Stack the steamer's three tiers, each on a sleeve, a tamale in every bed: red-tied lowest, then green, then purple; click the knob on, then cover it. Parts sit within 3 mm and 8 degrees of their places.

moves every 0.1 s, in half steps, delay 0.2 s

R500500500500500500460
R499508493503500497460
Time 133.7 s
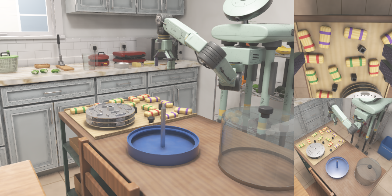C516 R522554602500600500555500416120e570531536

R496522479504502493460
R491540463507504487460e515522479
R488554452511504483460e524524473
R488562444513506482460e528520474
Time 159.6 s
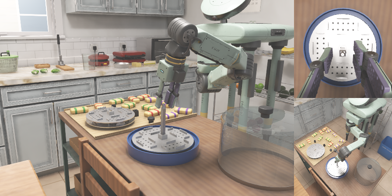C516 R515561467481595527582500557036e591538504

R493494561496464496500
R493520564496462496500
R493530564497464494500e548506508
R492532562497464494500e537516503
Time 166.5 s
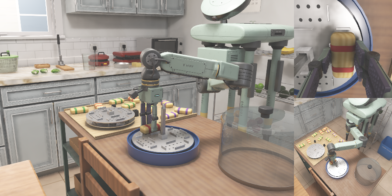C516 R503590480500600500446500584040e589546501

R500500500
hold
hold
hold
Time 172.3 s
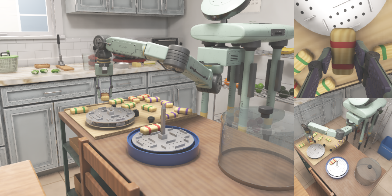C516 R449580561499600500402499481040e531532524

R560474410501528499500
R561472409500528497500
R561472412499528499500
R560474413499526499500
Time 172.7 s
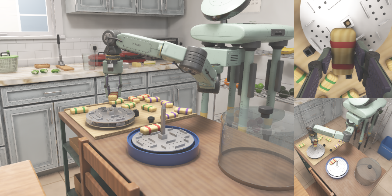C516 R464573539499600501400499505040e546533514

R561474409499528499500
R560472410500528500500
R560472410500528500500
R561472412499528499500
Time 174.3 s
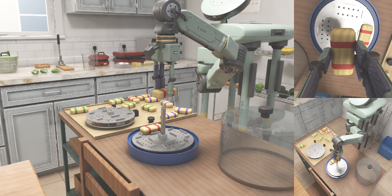C516 R517551463500600500436499577040e584531507

R522580463499512499500
R510586484
R503590497
R500588500
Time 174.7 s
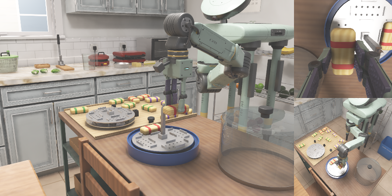C516 R524564452500600500446500584040e588536505

R500576500
R500556500
R500528500
R500508500
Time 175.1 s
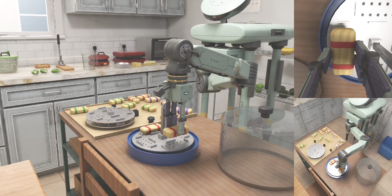C516 R524581452500600500446500584040e594545502

hold
hold
R499512501
R497526500
R500530500
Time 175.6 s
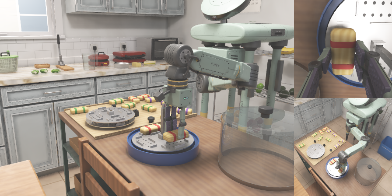C516 R524584452500600500445500584040e595547502

R501522499
R500512500
R500504500500500500510
R500500500500500500508
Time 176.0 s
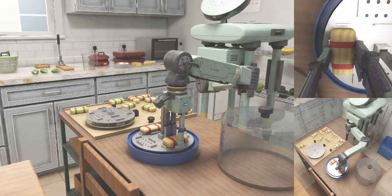C516 R524589452500600500445500584040e596550501

hold
hold
hold
hold
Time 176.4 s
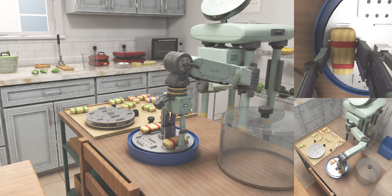C516 R524590452500600500445500584050e596550501

hold
hold
R500474500
R501444501
R504416507
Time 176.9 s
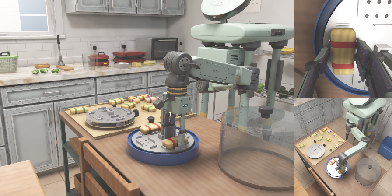C516 R524590452500600500445500584048e596550501

R513406515
R530416535
R547438558500498500506
R554472576500496500500
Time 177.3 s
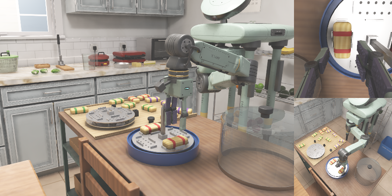C516 R525574453500600500445500584048e595542503

R553498591
R532514602501496499500
R508518609503494500500
R487518610503494500500
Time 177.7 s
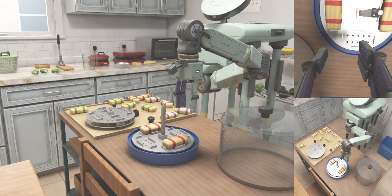C516 R534566466500600499444500583054e610538509

R475518611
R468518609503496500500
R468516606503494500500
R468518609503494500500
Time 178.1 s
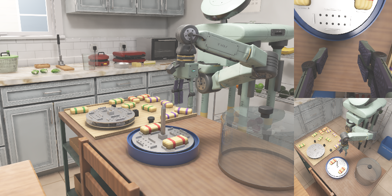C516 R534569492500600499441501581054e618537512

R468518609503494500500
R467516611
R467516611501496501500e459498485
R467516608501494501500e447508476
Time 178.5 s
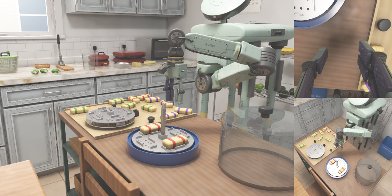C516 R528573515500600499438501578054e615533513

R467518605503494500500e442492485
R468518609503496500500e431490485
R468516609501496501500e418502481
R467516608501494501500e401512478
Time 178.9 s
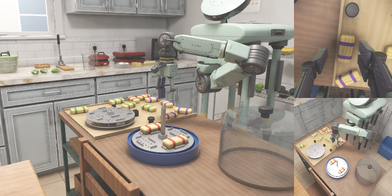C516 R522576535500600499435501576054e605531510

R468516609503494500500e388514483
R468516609503496500500e381510493
R468516606501496501500e377510502
R468516609501496501500e369512514
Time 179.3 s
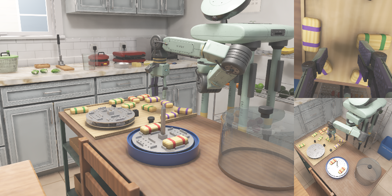C516 R514580561500600499432501573054e584532506

R468516606503494500500e370512527
R468516609e366514539
R468516606501496501500e377506551
R468516609501496501500e377512562
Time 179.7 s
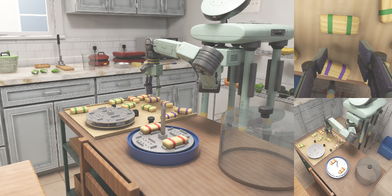C516 R508583584500600499430501571054e556533510

R468516606501494501500e390510569
R468516606501494501500e393520577
R468514601501496501500e409514579
R477512581501496501500e438502566
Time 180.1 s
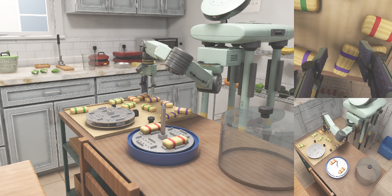C516 R501586607500600499427501568054e530535523

R482508558
R490504530
R494502509
hold
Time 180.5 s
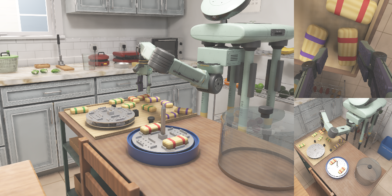C516 R496589625500600499425501566054e515536538

hold
R500518500
R500534500
R500538500
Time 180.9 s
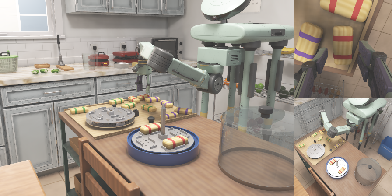C516 R495589626500600500425500566054e514536539

R500534497
R501520499
hold
hold
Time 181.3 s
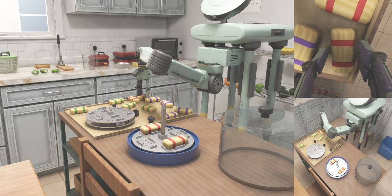C516 R495596626500600500425500566054e513539538

R500500500500500500482
hold
hold
hold
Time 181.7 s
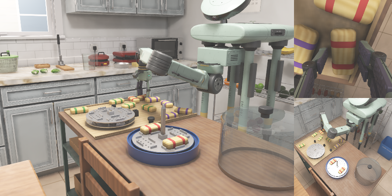C516 R495598626500600500425500566053e513539538

hold
hold
R500500500500500500495
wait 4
R500476500
R501454493500502500500
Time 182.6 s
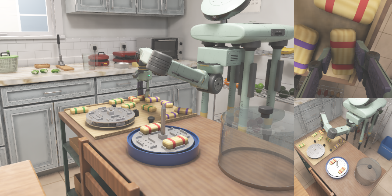C516 R495598626500600500425500566040e513539538

R508448466500512500500
R514458438500522500500e536512449
R519474412501530499500e549532430
R522488398499536499500e560540422
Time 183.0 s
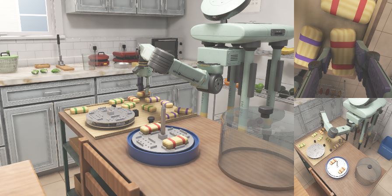C516 R496590623499600500428500569040e516537536

R525494392499538499500e580528419
R526494391499538499500e597512424
R526494391499538499500e611498433
R525494392499538499500e614496444
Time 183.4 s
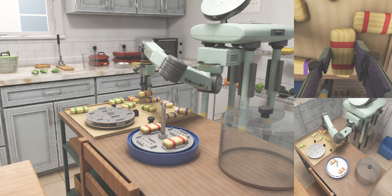C516 R500586606499600501444499583040e530544519

R525494389497540500500e618502451
R525494392499538499500e620496464
R525496395499538499500e620492475
R525494392500538500500e620494483
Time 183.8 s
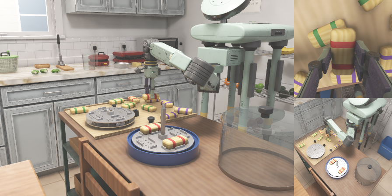C516 R506585579500600500473500596040e555544506

R525494395499538501500e606502492
R523494391497538500500e603494501
R523494394499538499500e595486509
R523494394499538499500e588486513
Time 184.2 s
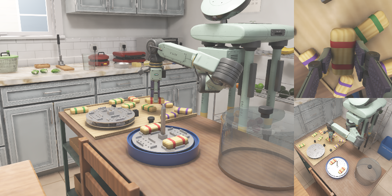C516 R511584556500600501501499600040e580544502

R523494391499540501500e574498514
R525492392499540501500e562500514
R525494395499538499500e550500512
R523494394499538499500e543496514
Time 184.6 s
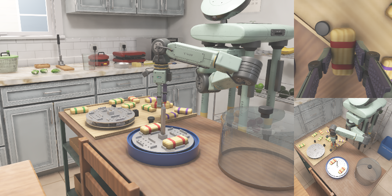C516 R516582533500600501529500596040e599543504

R522494392497538500500e535496512
R522494392499538501500e527488512
R523494391499540501500e520488511
R523494391497540500500e509502503
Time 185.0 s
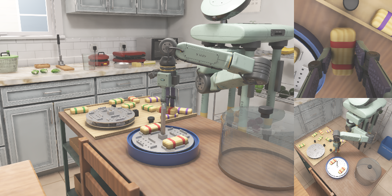C516 R522581510500600501554500584040e609543507

R523494394497538500500e499510496
R520498402499536499500e494492500
R514514429499526499500e496492501
R505526460497514500500e499504499
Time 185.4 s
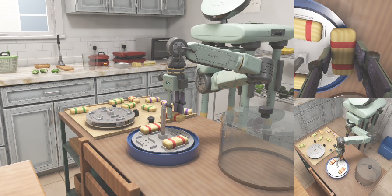C516 R527580490500600501574500568040e612543507

R500522483e500510497
hold
R499500501500502500500
hold
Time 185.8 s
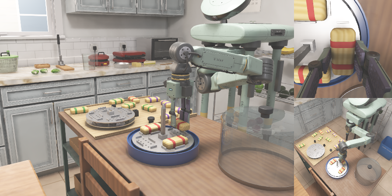C516 R530584476500600500584500555040e612543507

hold
R499514501
R499526501
R499528501
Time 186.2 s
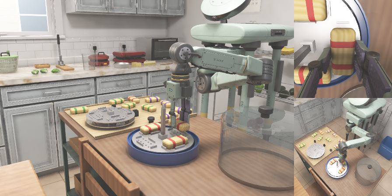C516 R529584476500600500584500554040e612543507

R499522501
R500512500
R500504500500500500510
R500500500500500500508
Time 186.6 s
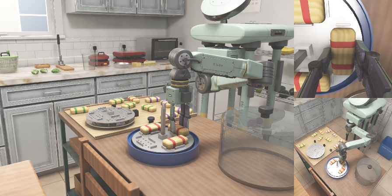C516 R529589476500600500584500554040e612546507

hold
hold
hold
hold
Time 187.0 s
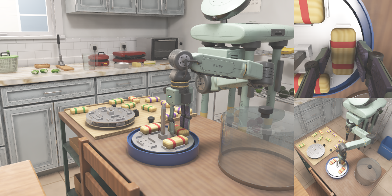C516 R529590476500600500584500554048e612546507

R500478503
R497456509
R489452534
R479466561500500500506
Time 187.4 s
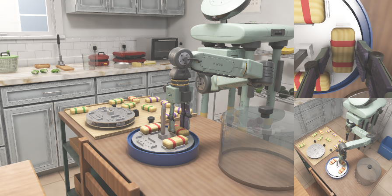C516 R529587477500600500584500554048e612545507

R470484582
R465500595
R464506602
R464508605
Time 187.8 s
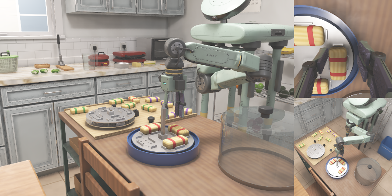C516 R524581491500600499584500554054e611540508

R463508604501502501500
R463508604
R463508604e458474500
R463506604e445490491
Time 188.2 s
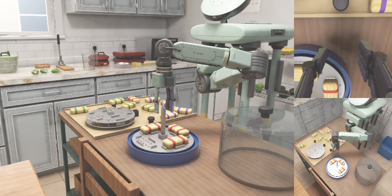C516 R516582513500600499585501553054e606537508

R464506602e433510482
R463508604503502500500
R464508602e421502492
R463506604e411508494
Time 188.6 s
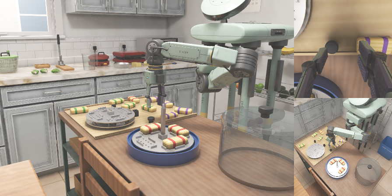C516 R508584536500600499585500553054e594535506

R463508604e407504501
R463508604500502500500e397510505
R464506605e394504514
R464506602e396506521
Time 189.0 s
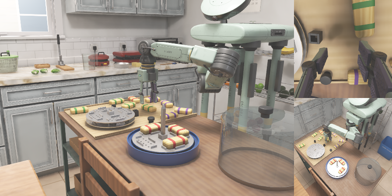C516 R500585558500600500585500553054e576535505

R463506604e390510529
R463508604e397502539
R463508604501502501500e397504548
R464506602e399514552
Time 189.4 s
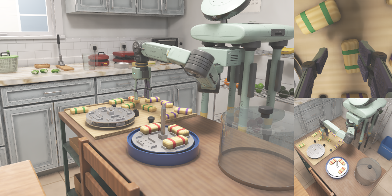C516 R493587580501600499585500552054e552536510

R464508602e404508560
R464508596
R472504577
R481502557
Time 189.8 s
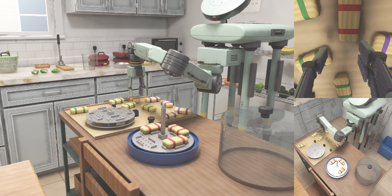C516 R486588600500600499586500551054e530537522

R489502528
R496500507
hold
hold
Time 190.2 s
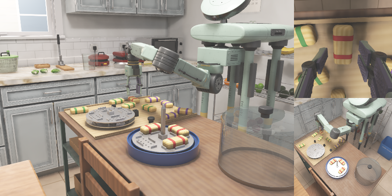C516 R481589613500600499586500551054e520535532

R500520500500502500500
R500538500
R500540500
R501534499
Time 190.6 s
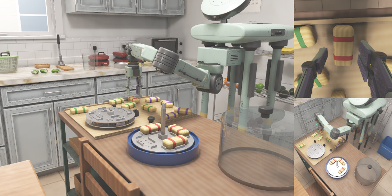C516 R481590613500600500586500551054e520536532

R500520500
hold
hold
R500500500500500500482
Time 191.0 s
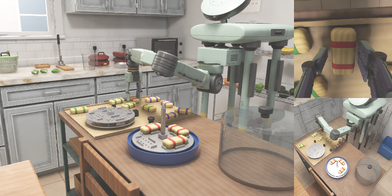C516 R481598613500600500586500551054e519539531

hold
hold
hold
hold
hold
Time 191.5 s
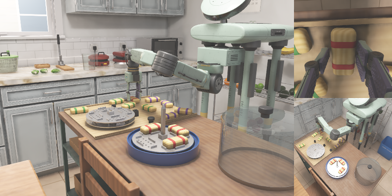C516 R481598613500600500586500551043e519539531

hold
R500498500500500500495
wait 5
R501478499
R501456493
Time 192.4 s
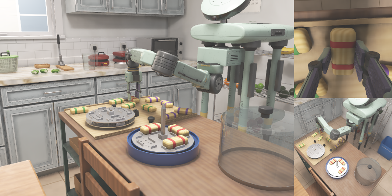C516 R481597613500600500586500551040e519539531

R504448467
R507452439
R511466415
R512480399500498500500
